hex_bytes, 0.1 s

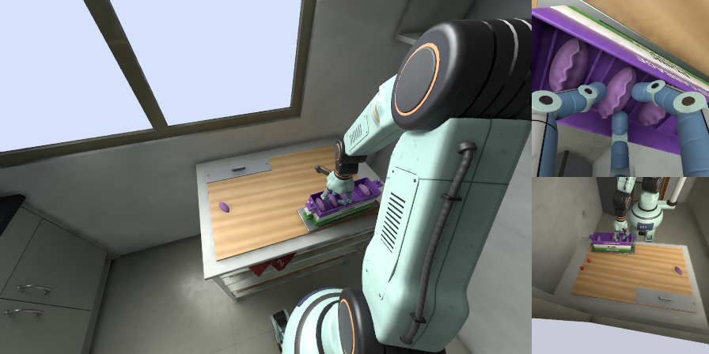R 273 606 411, 11 99 2, 94 -11 32, 29, tips 0 -24 146, 19 10 146, -19 10 146. Base. Camera 1552, 0 76 65, 100 0 0

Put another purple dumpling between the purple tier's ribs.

7FF7FF808800800800E788007F380080E80D8057F380D806800800800
